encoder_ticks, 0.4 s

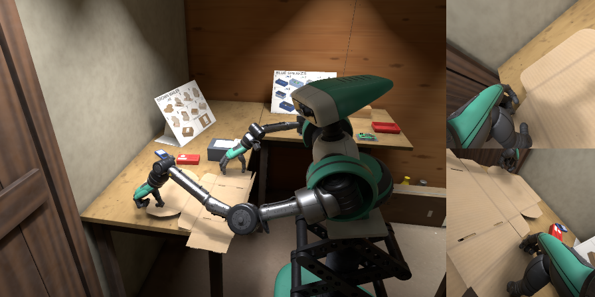R joints 35 71 -25 135 53 -68 36, 466 -215 817, 1 -1 -100, 96 30 1, 73, tips 14 3 124, 21 91 125, 4 91 125, -12 91 122, -28 92 108. L joints 78 10 -34 57 25 -82 22, 731 131 834, -10 0 -99, -99 0 10, 27, tips 17 -18 106, 17 -76 108, 6 -44 74, -10 -40 66, -22 -39 60. Torso joints 148. Base. Camera 262 979 1572, 18 -87 -46, -98 -20 -1
2442,2861,1762,3583,2652,1270,2457,73,14,3,124,21,91,125,4,91,125,-12,91,122,-28,92,108,2935,2157,1662,2699,2329,1117,2302,27,17,-18,106,17,-76,108,6,-44,74,-10,-40,66,-22,-39,60,148,0,0,2048

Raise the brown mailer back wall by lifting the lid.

2421,2867,1756,3579,2637,1295,2460,73,15,3,124,21,91,125,4,91,125,-12,91,122,-28,93,108,2957,2117,1651,2603,2310,1171,2306,27,17,-18,106,17,-75,108,6,-44,74,-10,-40,66,-21,-39,60,146,0,0,2048
